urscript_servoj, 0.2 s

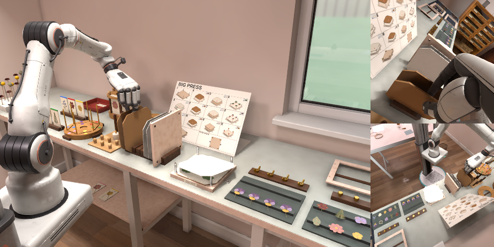R joints -7 27 84 -66 108 88, 621 -60 194, -1 1 -100, -34 -94 0, 3, tips 21 48 176, 22 84 178, 9 62 106, -14 57 94, -30 55 85. Torso joints 477. Base. Camera -538 -658 664, 88 25 -39, 27 -96 -2
servoj([-0.1188, 0.4709, 1.4626, -1.1589, 1.8791, 1.5437])
rq_move(249)
set_thumb([0.021, 0.048, 0.176])
set_index([0.022, 0.084, 0.178])
set_middle([0.009, 0.062, 0.106])
set_ring([-0.014, 0.057, 0.094])
set_little([-0.030, 0.055, 0.085])
set_torso([0.477])
set_base([0.000, 0.000, 0.0000])

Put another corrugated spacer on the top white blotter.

rq_move(255)
set_thumb([0.022, 0.052, 0.176])
set_index([0.022, 0.081, 0.178])
